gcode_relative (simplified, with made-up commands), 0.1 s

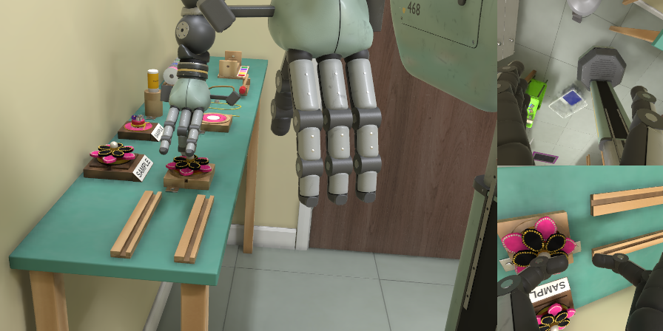R 423 -318 70, 12 33 -94, 30 89 35, 27, tips 0 -23 129, 23 103 129, 0 22 131, -23 102 129. L 404 268 312, 0 0 -100, 0 -100 0, 126, tips 0 76 145, 23 -74 147, 0 -74 147, -23 -74 147. Base. Camera 570 704 488, -24 -89 -39, -97 24 4

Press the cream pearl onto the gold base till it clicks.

T1 G91 G1 X-0.2 Y0.5 Z-1.8 A0.0 B0.0 C0.0 S26.9
